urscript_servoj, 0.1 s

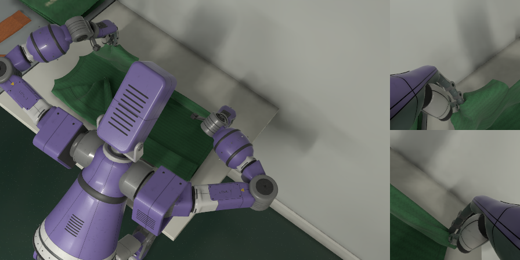R joints 119 55 -88 124 -137 76 -104, 546 -155 870, 13 0 -99, 99 -1 13, 0, tips 17 44 122, 22 58 126, 4 58 125, -12 52 122. L joints 140 87 -86 117 81 -65 26, 511 349 1003, 16 -2 -99, -98 13 -17, 0, tips 15 -49 121, 27 -51 125, 3 -54 125, -12 -49 122. Torso joints 306. Base. Camera -432 -456 2507, 47 19 -86, 55 -83 11
servoj([2.0770, 0.9520, -1.5438, 2.1713, -2.3870, 1.3242, -1.8164]) # right
rq_move(255) # right
set_thumb([0.017, 0.044, 0.122]) # right
set_index([0.022, 0.058, 0.126]) # right
set_middle([0.004, 0.058, 0.125]) # right
set_ring([-0.012, 0.052, 0.122]) # right
servoj([2.4481, 1.5105, -1.5003, 2.0433, 1.4079, -1.1331, 0.4543]) # left
rq_move(255) # left
set_thumb([0.015, -0.049, 0.121]) # left
set_index([0.027, -0.051, 0.125]) # left
set_middle([0.003, -0.054, 0.125]) # left
set_ring([-0.012, -0.049, 0.122]) # left
set_torso([0.306])
set_base([0.000, 0.000, 0.0000])

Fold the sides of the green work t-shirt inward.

servoj([2.0806, 0.9683, -1.5720, 2.2167, -2.4196, 1.3295, -1.7775]) # right
set_thumb([0.019, 0.067, 0.110]) # right
set_index([0.020, 0.040, 0.118]) # right
set_middle([0.004, 0.049, 0.121]) # right
set_ring([-0.012, 0.053, 0.122]) # right
servoj([2.4356, 1.6278, -1.5037, 2.1565, 1.4236, -1.1039, 0.4396]) # left
set_thumb([0.019, -0.068, 0.111]) # left
set_index([0.020, -0.038, 0.119]) # left
set_middle([0.004, -0.046, 0.121]) # left
